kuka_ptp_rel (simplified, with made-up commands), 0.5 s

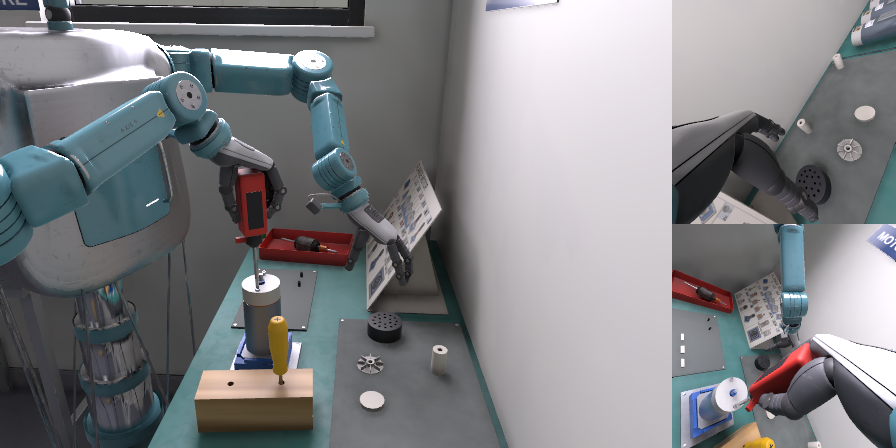R joints 74 24 -71 119 59 -73 29, 384 34 333, 5 4 -100, 48 87 6, 35, tips 23 19 124, 23 71 125, 6 69 124. L joints 93 42 -124 98 39 -45 88, 532 232 165, 0 0 -100, -100 0 0, 96, tips 15 12 123, 24 -106 124, 7 -106 126. Torso joints 433. Base. Camera 832 -575 619, -40 83 -38, 90 44 1

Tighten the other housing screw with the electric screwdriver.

R: PTP_REL {A1 4.47, A2 -7.54, A3 0.13, A4 0.96, A5 -5.39, A6 -11.34, A7 18.06}
R: GRIP(20.1)
R: SET_thumb({thumb_x -2.8, thumb_y 0.4, thumb_z 0.0})
